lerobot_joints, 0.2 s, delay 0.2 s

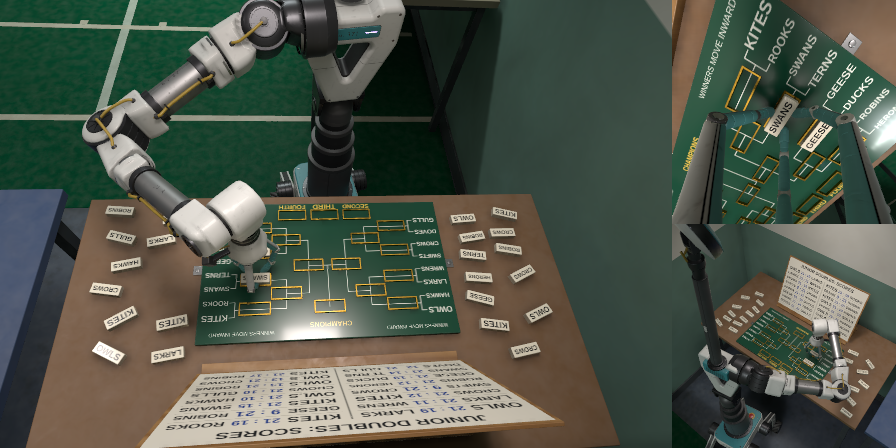R joints 57 64 -45 107 -103 102 44, 493 -313 833, 1 1 -100, -99 16 -1, 28, tips 0 -22 200, 16 10 199, -16 10 199. Torso joints 270. Base. Camera 887 -286 1743, -47 18 -87, 23 97 8
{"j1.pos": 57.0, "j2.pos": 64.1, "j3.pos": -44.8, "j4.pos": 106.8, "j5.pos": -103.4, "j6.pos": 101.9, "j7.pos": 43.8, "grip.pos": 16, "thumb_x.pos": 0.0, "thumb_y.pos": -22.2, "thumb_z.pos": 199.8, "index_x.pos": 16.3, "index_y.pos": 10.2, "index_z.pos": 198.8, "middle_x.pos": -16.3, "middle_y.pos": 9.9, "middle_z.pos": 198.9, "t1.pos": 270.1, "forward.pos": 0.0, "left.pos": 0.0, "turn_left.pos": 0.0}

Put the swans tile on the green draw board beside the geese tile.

{"j1.pos": 56.5, "j2.pos": 64.2, "j3.pos": -44.9, "j4.pos": 106.8, "j5.pos": -103.8, "j6.pos": 101.2, "j7.pos": 43.8, "grip.pos": 7, "thumb_x.pos": 0.0, "thumb_y.pos": -12.0, "thumb_z.pos": 197.4, "index_x.pos": 13.3, "index_y.pos": 2.6, "index_z.pos": 196.9, "middle_x.pos": -14.8, "middle_y.pos": 3.4, "middle_z.pos": 197.8, "t1.pos": 270.1, "forward.pos": -0.1, "left.pos": 0.0, "turn_left.pos": 0.0}
